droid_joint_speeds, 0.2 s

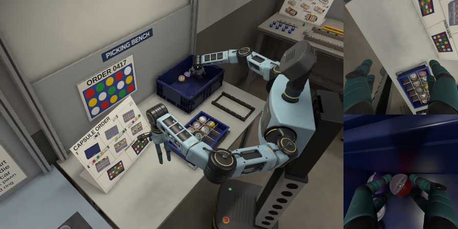R joints 78 55 -101 55 -118 69 37, 541 -595 48, 4 -53 -85, -90 35 -26, 33, tips 19 -25 131, 19 25 131, -19 25 131, -19 -25 131. L joints 107 43 -101 78 -78 93 -16, 550 254 250, 0 0 -100, 64 -77 0, 112, tips 19 66 131, 19 -66 131, -19 -66 131, -19 66 131. Torso joints 759. Base. Camera 311 874 1160, 19 -66 -72, -96 -28 0

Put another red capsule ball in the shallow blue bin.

[0.00, 0.00, 0.00, 0.00, 0.00, 0.00, 0.00, 0.86, 0.000, 0.041, -0.006, 0.000, -0.049, -0.013, 0.000, -0.050, -0.013, 0.000, 0.052, -0.013, 0.00, 0.00, 0.00, 0.00, 0.00, 0.00, 0.00, 0.00, 0.000, 0.000, 0.000, 0.000, 0.000, 0.000, 0.000, 0.000, 0.000, 0.000, 0.000, 0.000, 0.000, 0.000, 0.000, 0.00]
